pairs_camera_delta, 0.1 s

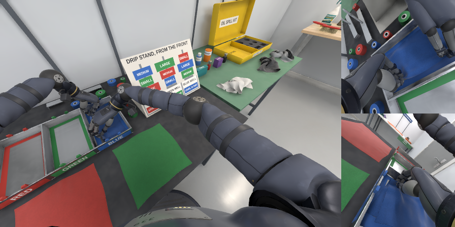R -306 90 554, -24 75 61, -74 26 -62, 0, tips 16 62 118, 21 73 125, 4 79 125, -13 73 122, -27 75 109. L -416 -3 632, -24 76 60, -75 25 -61, 0, tips 15 -30 123, 20 -43 123, 4 -42 123, -12 -46 122, -28 -88 110. Base. Head -8 50. Camera 508, 0 -64 -77

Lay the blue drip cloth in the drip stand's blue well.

R: position x=-3 y=+4 z=+1 thumb thumb_x=+1 thumb_y=+6 thumb_z=-3 index index_x=-1 index_y=-12 index_z=-3 middle middle_x=+0 middle_y=+0 middle_z=+0 ring ring_x=+0 ring_y=+0 ring_z=+0 little little_x=+0 little_y=+0 little_z=+0 | L: position x=-3 y=+3 z=+1 thumb thumb_x=+2 thumb_y=-13 thumb_z=-4 index index_x=-1 index_y=+8 index_z=-4 middle middle_x=+0 middle_y=+1 middle_z=-1 ring ring_x=+0 ring_y=-1 ring_z=+0 little little_x=+0 little_y=-1 little_z=+0 | base forward=+0 left=+0 turn_left=+0.0
